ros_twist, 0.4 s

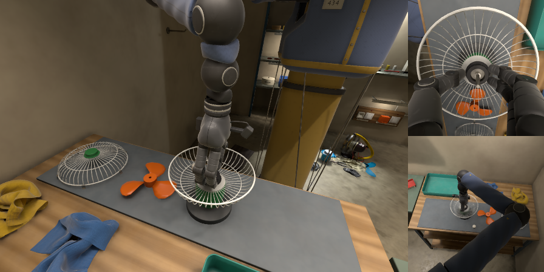R 770 -268 141, -1 1 -100, 100 3 -1, 48, tips 0 -34 176, 15 36 178, -15 37 179. Base. Camera 1147 -139 490, -79 -34 -51, -41 91 4

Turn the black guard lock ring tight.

twist: {linear: {x: 0.002, y: -0.004, z: 0.000}, angular: {x: 0.02, y: 0.00, z: 1.82}}
gripper: {position: 0.049}
thumb: {thumb_x: 0.000, thumb_y: -0.007, thumb_z: 0.000}
index: {index_x: 0.000, index_y: 0.000, index_z: 0.000}
middle: {middle_x: 0.000, middle_y: 0.000, middle_z: 0.000}
cmd_vel: {linear: {x: 0.000, y: 0.000}, angular: {z: 0.000}}
